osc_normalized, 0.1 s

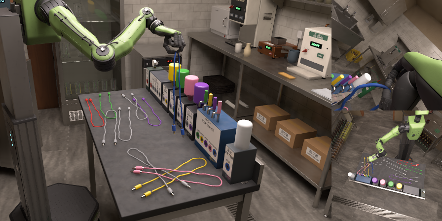R 450 -577 473, -7 -49 -87, 45 -79 41, 0, tips 18 35 107, 20 52 109, 6 44 65, -10 42 57. Base. Camera -400 -1655 845, 54 73 -42, 81 -58 4

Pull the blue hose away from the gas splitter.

[-0.010, -0.069, 0.000, 0.033, 0.012, -0.060, 1.00, 0.000, 0.000, 0.000, 0.000, 0.000, 0.000, 0.000, 0.000, 0.000, 0.000, 0.000, 0.000, 0.000, 0.000, 0.000]
